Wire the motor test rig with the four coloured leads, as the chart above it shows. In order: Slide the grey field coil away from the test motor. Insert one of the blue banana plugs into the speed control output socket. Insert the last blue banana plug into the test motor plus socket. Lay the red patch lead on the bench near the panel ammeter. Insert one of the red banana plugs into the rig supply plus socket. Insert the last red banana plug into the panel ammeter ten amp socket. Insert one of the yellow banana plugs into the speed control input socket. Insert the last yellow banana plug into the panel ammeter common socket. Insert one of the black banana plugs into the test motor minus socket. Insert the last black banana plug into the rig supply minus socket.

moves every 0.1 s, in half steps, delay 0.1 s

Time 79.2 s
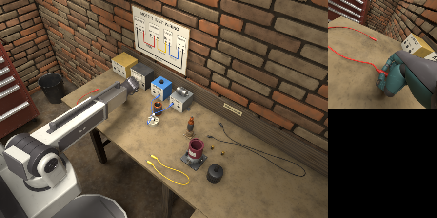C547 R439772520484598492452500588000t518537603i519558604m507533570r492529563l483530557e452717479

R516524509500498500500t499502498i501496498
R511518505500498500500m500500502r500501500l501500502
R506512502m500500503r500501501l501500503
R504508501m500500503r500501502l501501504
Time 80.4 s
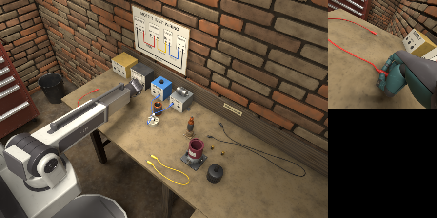C547 R442778521485599492450500587000t518537603i519559604m507533575r492530567l483531560e456723482

hold
Rt500501499i500498499r499500500
Rt500500501i500500501r500500499l500500499
Rt500499500i500501500r500500499l500500499
Rr500500499l501500500
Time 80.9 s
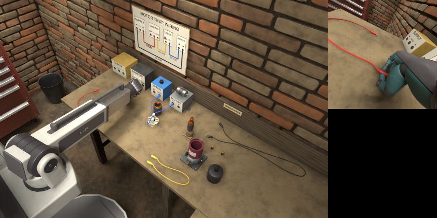C547 R442778521485599492450500587000t518536604i519560605m507533575r492530566l482531559e456723482

Rt500499500i500501500l500500501
Rt500498500i500501500
Rt500494500i499505500m500500501r500500501l500500501
Rt500492500i499508500m500501506r500500503l500500502
Rt500495500i499506500m499502508r499502505l501500506
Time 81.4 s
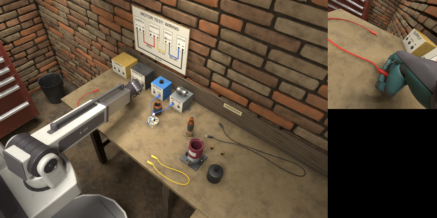C547 R442778521485599492450500587001t518532603i518563605m507533575r492530567l482531560e456723482

Rm499503509r499502505l500501505
Rm500501503r499501503
Rm500501503r500501503l500501502
Ri500499500m500501503r500500502l500501503
Rr500500502
Rm500501502r500500502l500501502
